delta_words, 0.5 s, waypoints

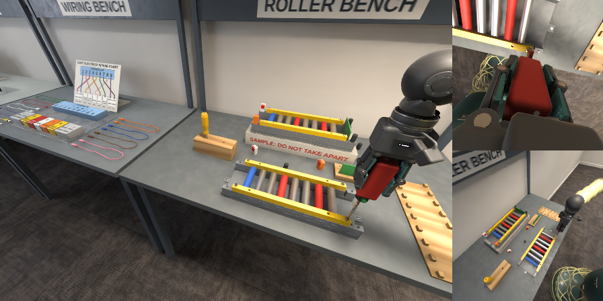R 344 318 300, 1 100 -2, 91 -2 -42, 42. Base. Camera 540, 0 61 80, 100 0 0

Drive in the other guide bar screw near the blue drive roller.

R left 18 up 25 away 8 cw 1 close 10 B500500500
